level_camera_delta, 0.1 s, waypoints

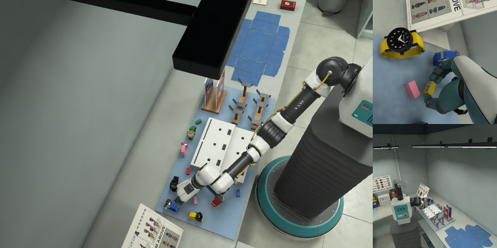R -91 1361 398, -12 98 17, -83 -1 -56, 34, tips 15 22 124, 24 71 125, 7 72 125, -10 40 66, -21 39 60. Base. Camera 1397, -6 87 49, 100 7 0

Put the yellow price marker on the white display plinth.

R500500500499500499491t500504500i500493500m500495500r500500500l500500500 B500500500
